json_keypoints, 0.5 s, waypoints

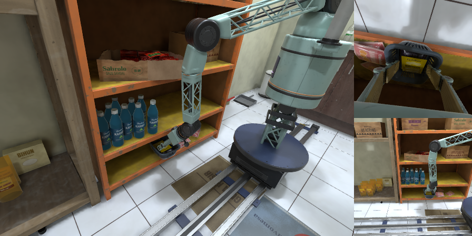R 640 370 184, 56 -19 -80, 32 95 -1, 102. Base. Camera 165 1221 1005, 37 -77 -52, -87 -48 9
{"arm": {"points": [572.2, 393.0, 280.3, 620.2, 311.8, 184.2, 658.9, 427.6, 183.3]}, "base": [0.0, 0.0, 0.000]}

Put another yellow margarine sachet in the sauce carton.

{"arm": {"points": [579.5, 388.5, 264.1, 630.4, 317.7, 166.8, 662.3, 415.8, 166.9]}, "base": [0.2, 0.1, 0.000]}
